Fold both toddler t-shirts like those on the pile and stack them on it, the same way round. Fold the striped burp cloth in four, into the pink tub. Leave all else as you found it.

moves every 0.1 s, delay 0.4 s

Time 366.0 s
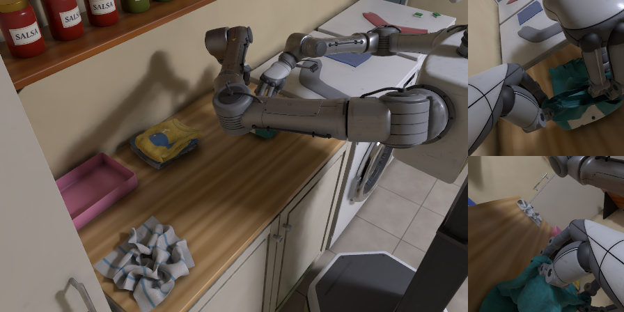C542 R526696533467592481443464426000t519550631i526562636m506560635r489554632e637666588 L504696550496598482443483419000t518451631i520435635m506438635r489442631e501646453

R512508513497500502500t503528484 L513507513498500502500t503472484
R512508513497500502500t503528484 L512507513498500502500t503472484
R512508511497500502500t503528484 L511507512498499502500t503472484
R511508511497500502500t503528484 L511508511498499502500t503472484
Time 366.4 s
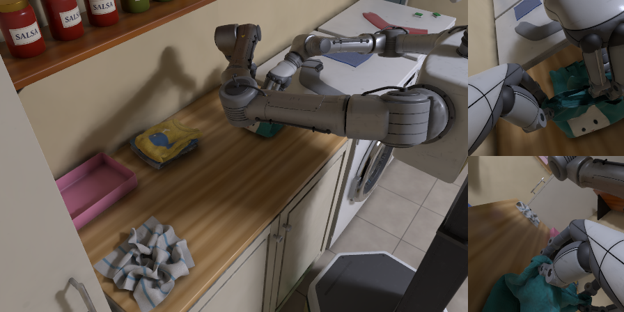C542 R531699539464590476444459428000t519550631i526562636m506560635r489554632e645668590 L509698557493597478445478420000t518451631i520435635m506438635r489442631e504645461

R510508510498500502500t503528484 L510508510498500502500t503472484
R509508510498500502500t503528484 L508508509498499502500t503472484
R508509509498500502500t503528484 L509508509498499502500t503472484
R508510509497500502500t503528484 L509509509498500502500t503472484
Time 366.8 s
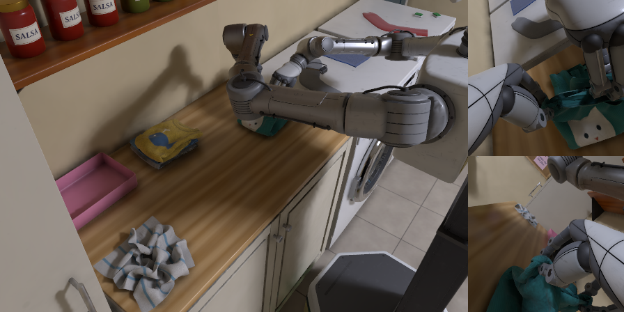C542 R535702545461588472446454430000t519550631i526562636m506560635r489554632e653672590 L514702562491596474446473420000t518452631i520435635m506438635r489442631e509646469

R509511508t503528484 L508510508498500502500t503472484
R508511507498500502500t503528484 L508511507498499502500t503472484
R507512507497500502500t503528484 L508511507498499502500t503472484
R507512507497500502500t503528484 L507512507498499502500t503472484
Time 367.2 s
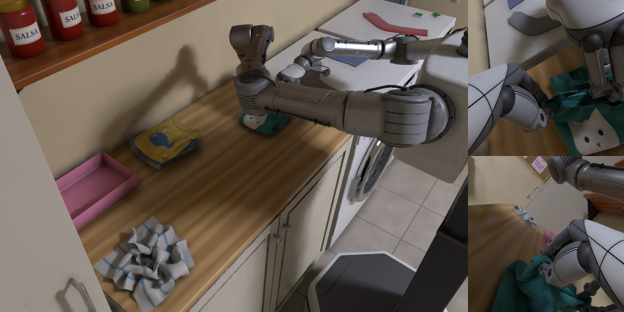C542 R539706550458585469447449432000t519550631i526562636m506560635r489554632e658675589 L517706567489595470447469421000t518452631i520435635m506438635r489442631e514647475

R507513506498500502500t503528484e503508495 L507512506t503472484
R506511505t503528484 L506511505499500501500t503472484
R503506503499500500500t503528484 L503506502499500501500t503472484
Rt503528484 Lt503472484
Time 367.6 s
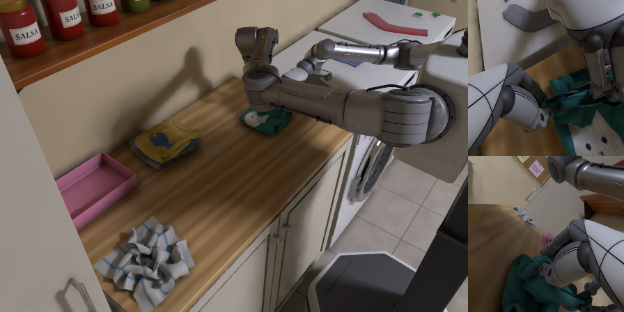C542 R542711554456583466449445434000t519550631i526562636m506560635r489554632e662680586 L520711571487593467449465422000t518452631i520435635m506438635r489442631e519648481

Rt503528484 Lt503472484
Rt503528484 Lt503472484
Rt503528484 Lt503472484
Rt503528484 Lt503472484
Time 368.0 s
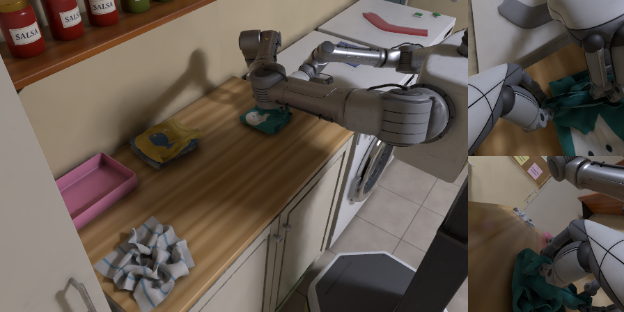C542 R544715556454581464450443435000t519550631i526562636m506560635r489554632e664683585 L522715573486592465450462422000t518452631i520435635m506438634r489442631e524650486

Rt503528484 L501499497t503472484
Rt503528484 Lt503472484
R500499498t503528484 Lt503472484
Rt503528484 L500498498t503472484
Rt503528484 Lt503472484
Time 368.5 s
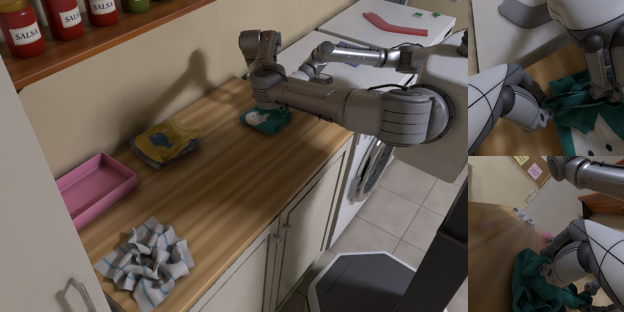C542 R544715556454581464450443435000t519550631i526562636m506560635r489554632e664683585 L522715573486593465450463422000t518452631i520435635m506438634r489442631e524650486

Rt503528484 Lt503472484
R501500499t503528484 L501500499t503472484
R502501500t503528484 L502501500t503472484
R503502502t503528484 L503502501t503472484
R503502503t503528484 L504502502t503472484
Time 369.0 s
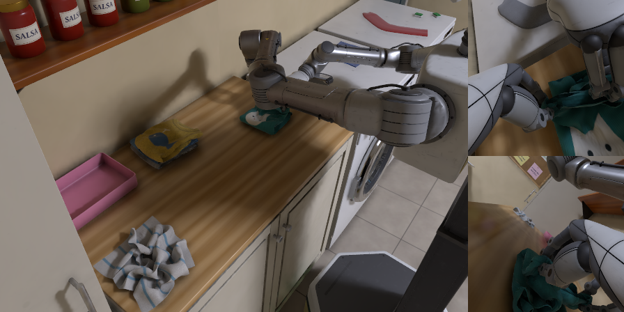C542 R544715556454581464450443435000t519550631i526562636m506560635r489554632e664683585 L522715573486593465450463422000t518452631i520435635m506438634r489442631e524650486

R503503503t503528484 L504502502t503472484
R504503502t503528484 L504502502t503472484
R503502501t503528484 L503502501t503472484
Rt503528484 Lt503472484
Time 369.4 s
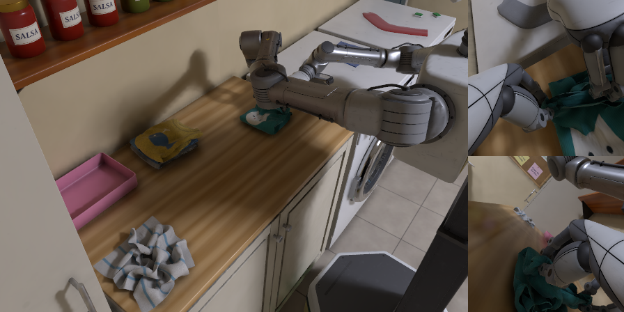C542 R545716557454581464450443435000t519550631i526562636m506560635r489554632e664683585 L523716574486593465450463422000t518452631i520435635m506438634r489442631e525650486

R500499499t503528484 Lt503472484
Rt503528484 Lt503472484
Rt503528484 Lt503472484
Rt503528484 Lt503472484
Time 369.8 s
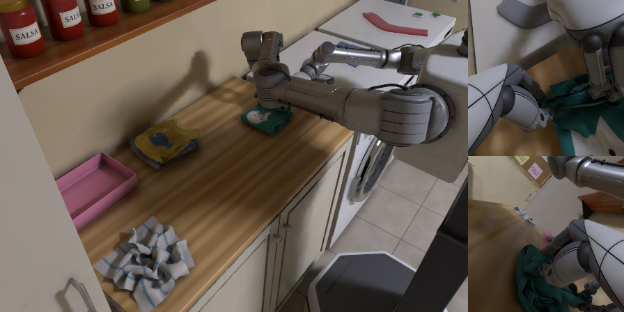C542 R546718558454581464450443435000t519550631i526562636m506560635r489554632e665684584 L524717575486592465450463422000t518452631i520435635m506438634r489442631e527650488

Rt503528484 Lt503472484
R501499499501500500500t503527486i495477490m500488495 L501498499t502476487i502521492m500508496
R501497499503500498500t501517492i496483493m500492496r500502500 L501497499502499499500t501482492i503517494m500506497
R501496499505500496500t499499501i498494498m500498499r500507500 L501497499504499498500t501485494i502515495m500506498
R501495500507500495500t498488503i500502499m500504500r500508500 L501497499504499497500t500493497i501511496m500504498r500498500e496499496
R501496500507500495500i500500499m500501500 L502498500504499497500t499505501i500504499m500501500r500495500
R502496501506500495500t498487502i500504500m500505500r500506500 L502497501504499498500t498513503i501498500m500496500r500491500
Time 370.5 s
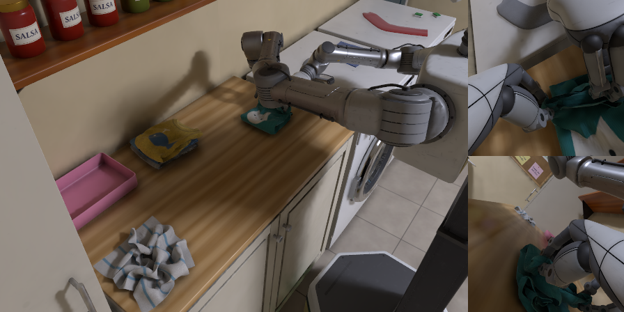C542 R546718559455582464449444435000t519550631i525562636m507560635r489554632e665683584 L524717576486593465450463422000t518452631i521435635m506438635r489442631e527650488

R503497501506500495500t499495501i500502500m500502500r500503500 L503498501504499497500i500499500m500498500r500495500
R503497501507500495500t499496500i500504500m500504500r500505500 L503498500504499497500t498512501i500495500m500495500r500494500
R502497501507500496500t500500499i500502500m500501500r500502500 L502498500504499497500t499504500i500499500m500499500r500499500
R502497500506500495500t500497499i500505500m500504500r500505500 L502498501504499498500t499504500i500496500m500496500r500496500
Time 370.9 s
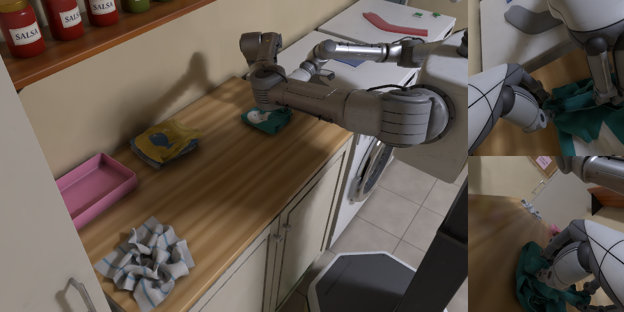C542 R547717559461588472446454430007t517539634i525562635m507563635r489562632e665678588 L525717577490595470450469419003t518456632i525436635m506437635r489438631e524650486

R502498501506500495500t499494500i500506500m500506500r500506500e493487506 L504499502504499498500t499504500i500494500m500494500r500495500
R503498502506500495500m500506500 L504499502504499497500r500495500
R504499503506500496500t500498500i500501500m500502500r500501500 L504499502505499497500t500501500i500499500m500499500r500499500
R504499503506500496500t500498500i500502500m500502500r500502500 L505499503505499498500t500501500i500499500m500499500r500498500
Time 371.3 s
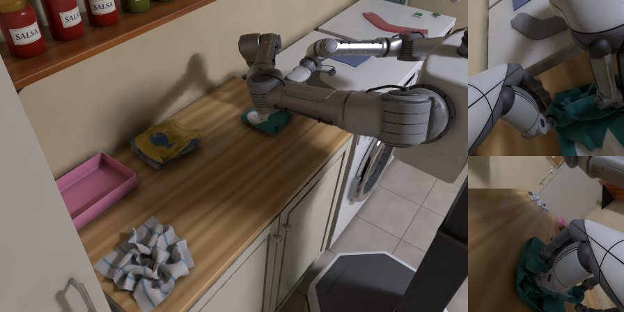C542 R548716561467592481443464426015t516534634i525566635m507566635r489567632e664673591 L526716578494597476450476417018t516467634i525433635m506433635r489432631e522652484

R504499503505500496500 L505499503504499498500t500501500i500499500
R504499504505500496500 L505499503504499498500
R504500504506500495500 L505499503504499498500t500501500i500499500m500499500
R504500502506500495500 L504499502504499497500
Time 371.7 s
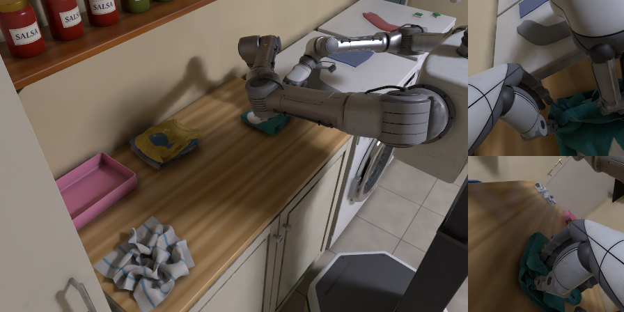C542 R550716563473596489441475424026t515529634i525571635m507572635r489572632e663668593 L528716580498598482450483415026t515471634i525428635m506428635r489428631e522654482

R503498502505500496500 L503498501504498498500
R503497502503501497500 L503497500503498499500
R503494501501503498500 L503494500501497499500
R503491500500503498500 L503491501500497500500
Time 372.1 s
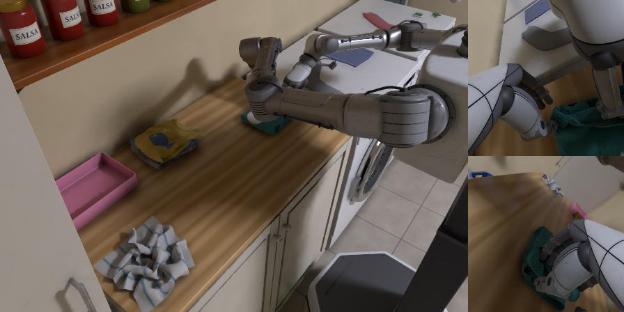C542 R552716565480598497439485422029t515528634i525573635m507573635r489574632e662665594 L530716582501599488451490413029t515472634i525427635m506427635r489426631e521656481

R503488500500503499500 L503487501500497500500
R503486501501504499500 L503486500500497500500
R503486501501504498500 L502485499500497500500
R503486500500503498500 L502485498500497500500
